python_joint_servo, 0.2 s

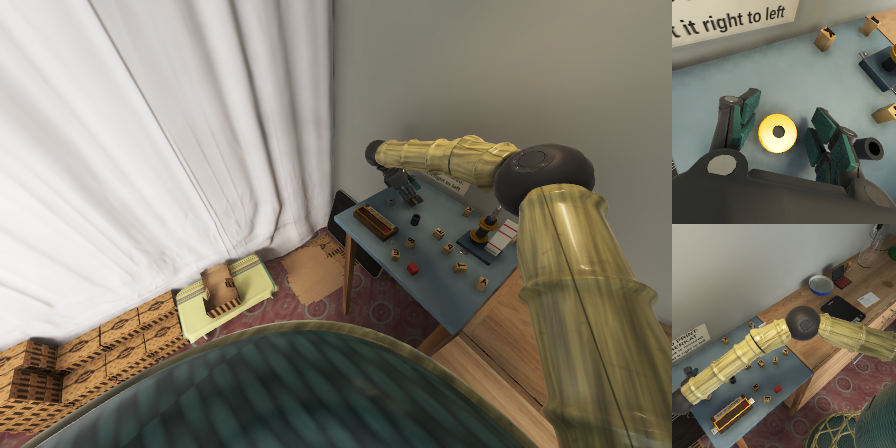R joints 103 -22 55 58 -91 -94 -48, 812 270 35, 39 -59 -71, -83 -55 0, 68. Torso joints 551. Camera 110 53 598, 51 45 -74, 66 -75 0
arm.servo_j([1.799, -0.390, 0.959, 1.012, -1.589, -1.638, -0.838])
arm.gripper.move(0.068)
torso.move(0.551)

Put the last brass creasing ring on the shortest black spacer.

arm.servo_j([1.796, -0.390, 0.956, 1.011, -1.589, -1.635, -0.837])
